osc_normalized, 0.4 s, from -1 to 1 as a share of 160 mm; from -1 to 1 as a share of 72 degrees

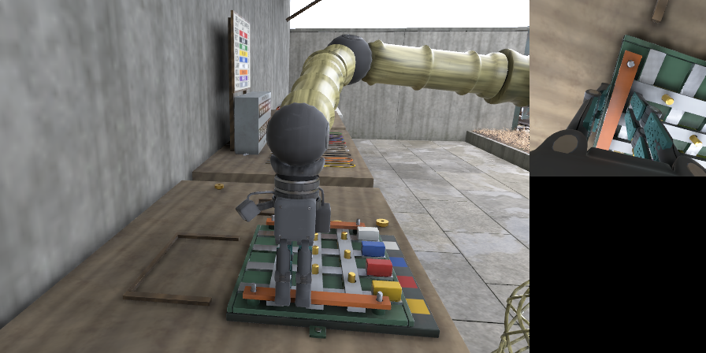R 793 144 59, 0 1 -100, -25 -97 -1, 38. Base. Camera 907 664 373, -13 -96 -26, -99 13 1

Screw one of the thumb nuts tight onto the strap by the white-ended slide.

[-0.124, -0.341, 0.173, -0.001, -0.002, 0.239, 0.32, 0.000, 0.000, 0.000]
